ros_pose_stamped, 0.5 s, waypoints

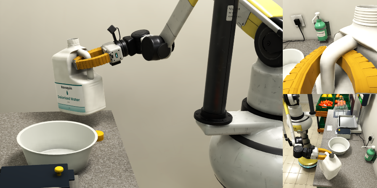R 589 476 241, -18 94 -28, 98 20 5, 0. Camera -914 561 671, 92 -20 -33, -20 -98 5
pose: {position: {x: 0.5895, y: 0.4758, z: 0.2408}, orientation: {x: -0.495, y: -0.629, z: -0.393, w: 0.453}}
gripper: {position: 0.0000}

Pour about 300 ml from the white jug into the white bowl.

pose: {position: {x: 0.5923, y: 0.4791, z: 0.3165}, orientation: {x: -0.493, y: -0.609, z: -0.441, w: 0.437}}
gripper: {position: 0.0001}
